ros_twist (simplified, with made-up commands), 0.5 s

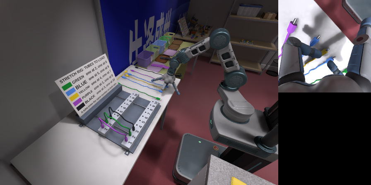R 539 -157 823, 16 -2 -99, 12 99 0, 27, tips 0 -23 127, 124 0 138, 0 23 127, -124 0 138. Base. Camera 384 711 1515, 31 -69 -66, -91 -42 1

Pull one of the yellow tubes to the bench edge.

twist: {linear: {x: 0.012, y: -0.002, z: -0.052}, angular: {x: 0.00, y: 0.00, z: 0.00}}
gripper: {position: 0.027}
thumb: {thumb_x: 0.000, thumb_y: 0.000, thumb_z: 0.000}
index: {index_x: 0.000, index_y: 0.000, index_z: 0.000}
middle: {middle_x: 0.000, middle_y: 0.000, middle_z: 0.000}
ring: {ring_x: 0.000, ring_y: 0.000, ring_z: 0.000}
cmd_vel: {linear: {x: 0.000, y: 0.000}, angular: {z: 0.000}}
